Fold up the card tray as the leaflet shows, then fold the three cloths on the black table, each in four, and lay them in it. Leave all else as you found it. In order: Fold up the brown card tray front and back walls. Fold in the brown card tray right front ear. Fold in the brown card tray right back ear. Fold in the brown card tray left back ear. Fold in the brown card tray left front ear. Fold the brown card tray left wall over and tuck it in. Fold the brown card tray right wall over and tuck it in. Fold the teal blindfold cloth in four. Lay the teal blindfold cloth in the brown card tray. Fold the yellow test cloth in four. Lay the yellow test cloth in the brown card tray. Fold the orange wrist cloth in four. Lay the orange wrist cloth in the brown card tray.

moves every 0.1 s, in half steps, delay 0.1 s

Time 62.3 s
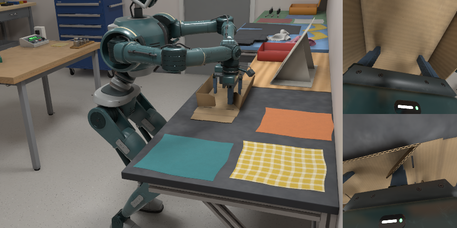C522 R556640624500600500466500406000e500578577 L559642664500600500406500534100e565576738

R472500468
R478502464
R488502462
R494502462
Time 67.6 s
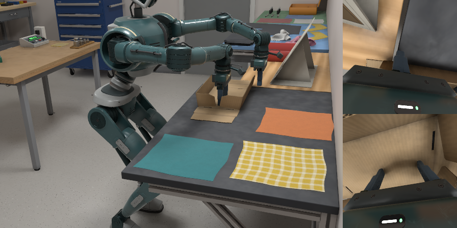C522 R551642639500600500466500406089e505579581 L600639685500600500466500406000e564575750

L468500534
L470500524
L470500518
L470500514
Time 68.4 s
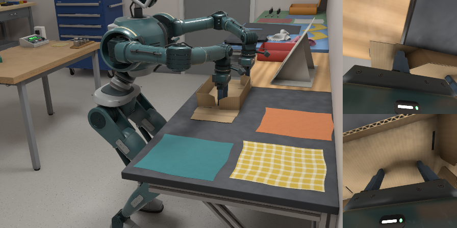C522 R551642639500600500466500406089e504579581 L586639693500600500466500406000e561574763

L460500486
L460500478
L466500472
L472500466
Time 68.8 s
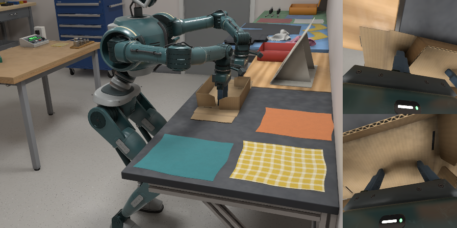C522 R551642639500600500466500406089e505578581 L578639690500600500466500406000e561573763

L476500464496500502500
L482502464492500504500
L488502464490500504500
L494502462488500504500
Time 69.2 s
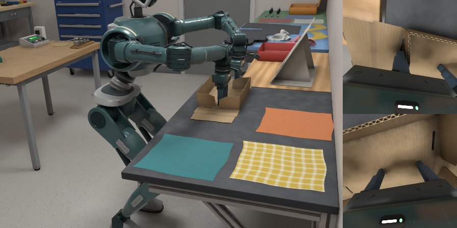C522 R551642639500600500466500406089e505578581 L573639682498600496466496406000e562573758

L500500462488500504500
L506500464490500504500
L510502468492500504500
L510502474492500504500
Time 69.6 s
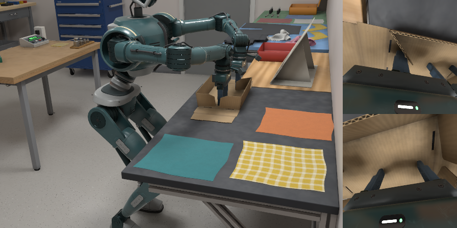C522 R551642639500600500466500406089e505578581 L573639675496599489466488407000e563575755

L510500478494500502500
L510500484
L508502490
hold
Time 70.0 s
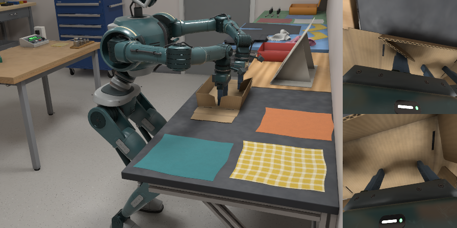C522 R551642639500600500466500406089e505578581 L575639670494599486466484407000e564576752

hold
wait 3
L500500500
L500500502
L494500512502500500500e498492508
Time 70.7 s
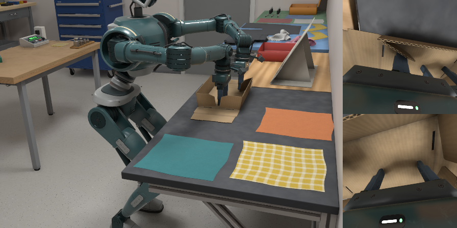C522 R551642639500600500466500406089e505578581 L575639670494599485466484407000e564577752

L488502526504500498500e496488516
L488502538510500496500
L492500546512500496500
L500500546514500496500
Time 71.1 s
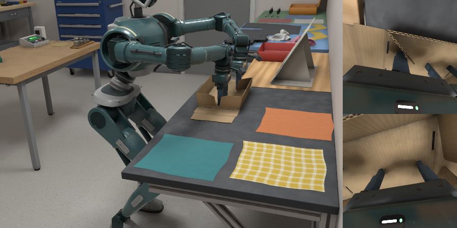C522 R551642639500600500466500406089e505578581 L573639675496599489466488407000e563575755

L506500542514500496500
L512500536510500496500
L518502536508500496500
L524502534
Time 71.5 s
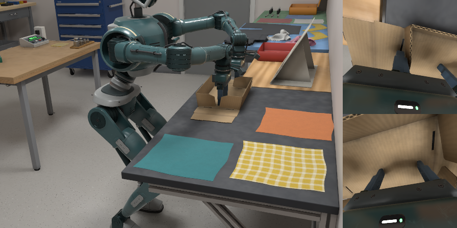C522 R551642639500600500466500406089e505578581 L574639684499600498466498406000e562573759

L528502530
L530502524
L530502518
L520500510
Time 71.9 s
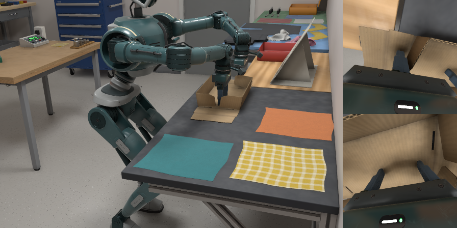C522 R551642639500600500466500406089e505578581 L579639691500600500466500406000e561574763

hold
hold
L500502500
L496502504
L478500530e488494530
